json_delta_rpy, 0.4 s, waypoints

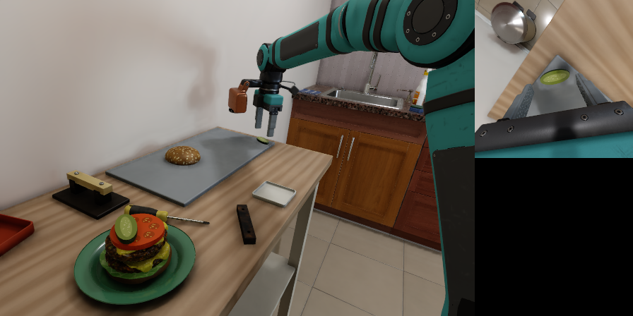R 561 -644 55, 0 0 -100, -68 74 0, 76. Camera 361 264 331, 27 -88 -39, -94 -33 9

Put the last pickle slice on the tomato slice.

{"arm": {"position": {"x": 1.9, "y": 0.7, "z": -32.0}, "rotation": {"roll": 0.0, "pitch": -0.2, "yaw": 1.1}}}
